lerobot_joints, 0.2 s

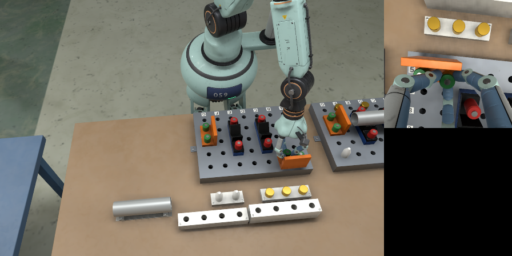R joints -20 21 124 -32 14 165, 426 141 94, 28 1 -96, -41 -90 -13, 20, tips 0 -19 146, 15 9 146, -15 9 146. Torso joints 282. Base. Camera 921 -195 961, -59 4 -81, 10 99 -3
{"j1.pos": -20.4, "j2.pos": 20.6, "j3.pos": 124.4, "j4.pos": -31.9, "j5.pos": 14.3, "j6.pos": 165.2, "grip.pos": 14, "thumb_x.pos": 0.0, "thumb_y.pos": -19.4, "thumb_z.pos": 145.7, "index_x.pos": 14.9, "index_y.pos": 8.7, "index_z.pos": 145.8, "middle_x.pos": -15.0, "middle_y.pos": 8.6, "middle_z.pos": 146.0, "t1.pos": 282.1, "forward.pos": 0.0, "left.pos": 0.0, "turn_left.pos": 0.0}

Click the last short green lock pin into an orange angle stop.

{"j1.pos": -20.3, "j2.pos": 21.9, "j3.pos": 124.5, "j4.pos": -34.9, "j5.pos": 13.2, "j6.pos": 168.2, "grip.pos": 4, "thumb_x.pos": 0.0, "thumb_y.pos": -6.8, "thumb_z.pos": 139.7, "index_x.pos": -1.2, "index_y.pos": -0.4, "index_z.pos": 136.8, "middle_x.pos": 2.9, "middle_y.pos": -0.5, "middle_z.pos": 135.9, "t1.pos": 282.1, "forward.pos": 0.1, "left.pos": 0.0, "turn_left.pos": 0.0}
